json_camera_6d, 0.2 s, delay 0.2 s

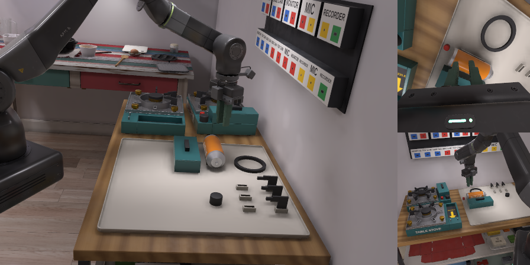R 76 -37 1170, -7 92 39, 59 35 -72, 20. Base. Camera 532, 10 -92 -39
{"arm": {"position": [0.076, -0.037, 1.170], "rotation": [0.802, -0.184, 0.568, 0.594, 0.350, -0.724], "gripper": 0.020}, "base": [0.000, 0.000, 0.000]}

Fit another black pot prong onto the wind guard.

{"arm": {"position": [0.141, 0.021, 1.082], "rotation": [0.938, -0.088, 0.336, 0.343, 0.385, -0.857], "gripper": 0.020}, "base": [0.000, 0.000, 0.000]}
